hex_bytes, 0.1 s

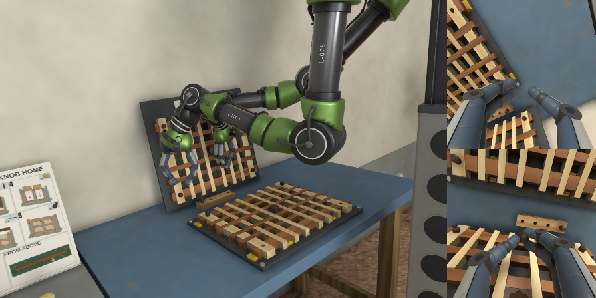R -18 357 1155, 0 100 0, -60 0 -80, 5, tips 0 -11 145, 12 13 146, -12 11 147. L -148 312 887, 0 100 0, -100 0 -6, 21, tips 0 20 145, 12 -19 147, -12 -18 147. Base. Camera 494, -2 25 97, 100 8 0

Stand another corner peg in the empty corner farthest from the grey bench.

8057FF793800800800FFF80080D7FF8008008008008008008017FC792800800800D53800800800800800800800800800800800800
